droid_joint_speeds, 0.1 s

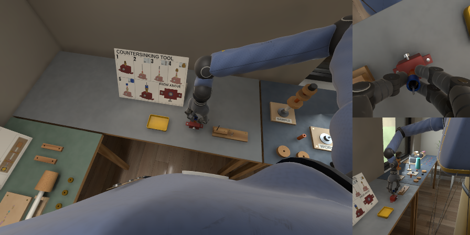R joints 74 38 -109 119 -71 -25 122, 528 -149 88, 0 0 -100, 68 74 0, 10, tips 0 -17 176, 15 15 177, -15 16 178. Torso joints 920. Camera 120 -11 915, 46 -3 -89, -7 -100 0

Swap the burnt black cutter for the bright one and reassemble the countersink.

[0.14, -0.04, -0.18, 0.00, 0.13, 0.05, -1.80, 1.00, 0.000, 0.000, 0.000, 0.000, 0.000, 0.000, 0.000, 0.000, 0.000, -0.003]
